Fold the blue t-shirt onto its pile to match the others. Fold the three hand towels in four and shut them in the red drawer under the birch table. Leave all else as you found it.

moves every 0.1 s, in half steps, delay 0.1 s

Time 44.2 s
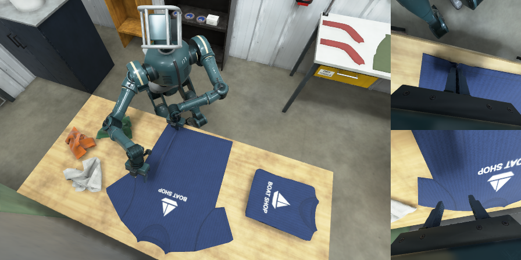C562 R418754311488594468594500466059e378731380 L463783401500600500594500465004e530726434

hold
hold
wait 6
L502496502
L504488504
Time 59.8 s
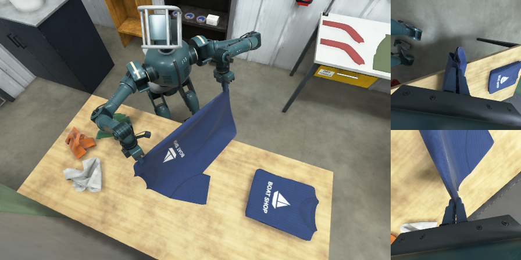C562 R428720325513596474565472429005e373708379 L539719429519596479565472430003e577687493

R516468543496510490500e482482511 L550468500492510494500
R514468545496510490500 L550468502492512494500
R514466547496508490500 L550466502492512492500
R516468547496508492500 L548466502492510492500
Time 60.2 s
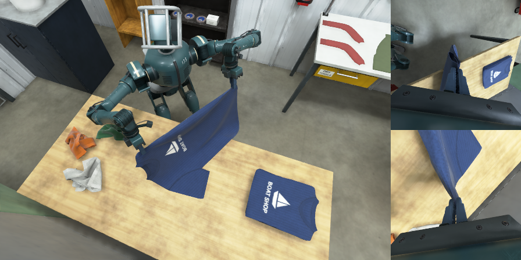C562 R431713334517594469558465426005e369705382 L549712429521594472558465427003e579689500

R516468549496510492500e490478508 L548468500494510492500
R516468551496510490500e486478511 L550470502494510494500
R514468551496508490500e494482506 L548470502492510494500
R514472547496508492500e494482506 L544472502492508494500
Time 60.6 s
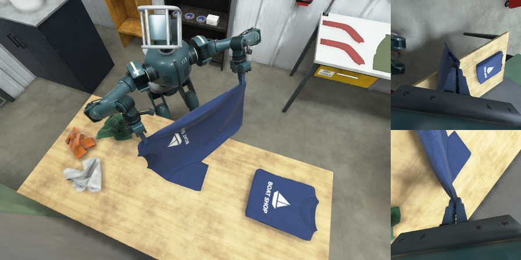C562 R435706345520591464551459424005e367702383 L560705429523591466551459424003e579691506

R512476542496508494500e494476508 L538474500494508494500
R507482532498506496500 L530480501496506496500
R505488522498504496500 L520486501496504496500
R505492512
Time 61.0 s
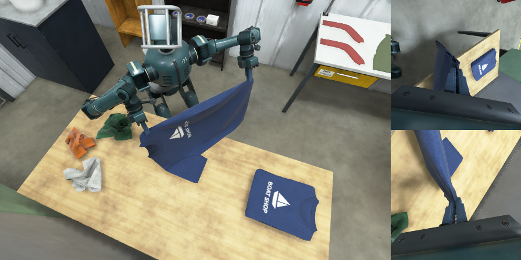C562 R437701354522589460545455423005e366698384 L568700430524589460545454423003e580692509

L502498500
L500500500
hold
hold
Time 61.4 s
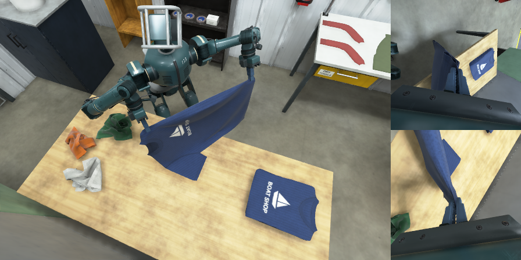C562 R437700355523589460544454423005e366697384 L569699430524588459544452424003e580692510

hold
E512496
E539488
E572477
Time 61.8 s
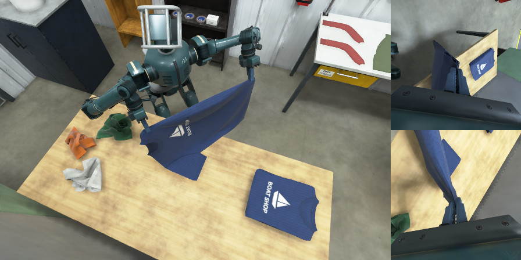C562 R437700355523589460544454423005e366697384 L569699430524588459544452424003e580692510

E598469
R498500500 E605467
E591472
E559482
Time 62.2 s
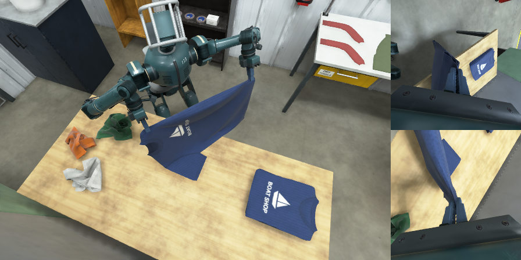C562 R437700355523589460544454423005e366697384 L569699430524588459544452424003e580692510

hold
hold
R500500500
hold
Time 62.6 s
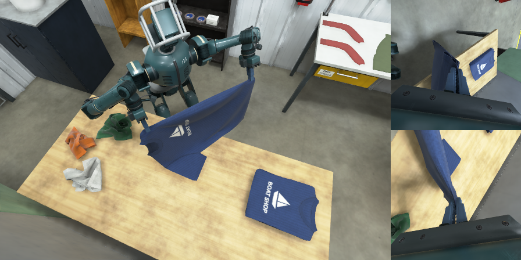C562 R437700355523589460544454423005e366697385 L569699430524588459544452424003e580692510

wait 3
B499501499
B498504497
B497507494
B496509491
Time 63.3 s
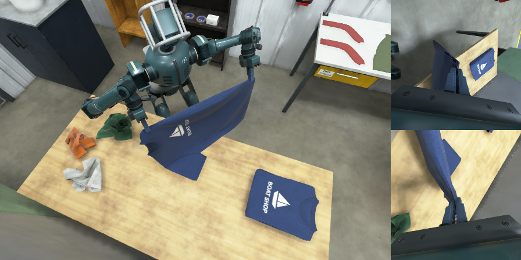C562 R437700356522589460543454423005e366697385 L569699430524588459543452423003e580692510

B494512489
B492514486
B491517484
B490519482
